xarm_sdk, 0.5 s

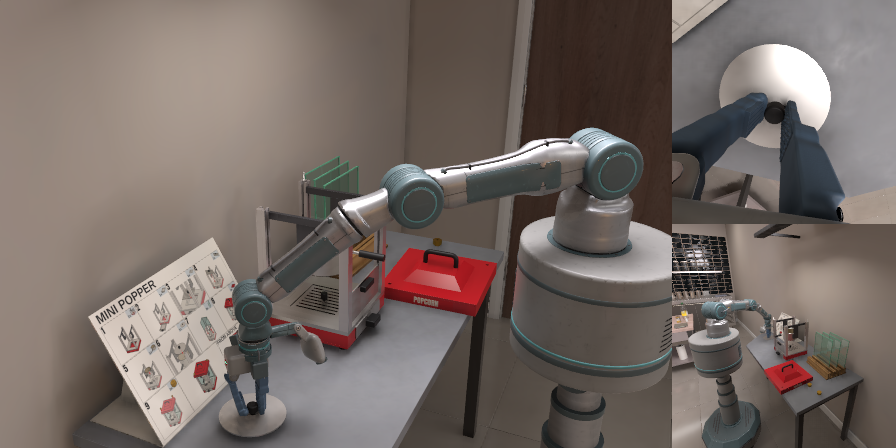R 477 578 32, 0 0 -100, -50 -87 0, 22. Base. Camera -417 1404 959, 59 -71 -39, -77 -64 0
arm.set_servo_cartesian([477.2, 578.4, 31.7, 179.9, 0.2, -29.8])
arm.set_gripper_position(209)
base.move(0.0, 0.0, 0.0)

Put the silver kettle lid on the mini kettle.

arm.set_servo_cartesian([477.8, 579.0, 60.1, 180.0, 0.1, -29.8])
arm.set_gripper_position(0)
base.move(-0.1, -0.1, 0.0)
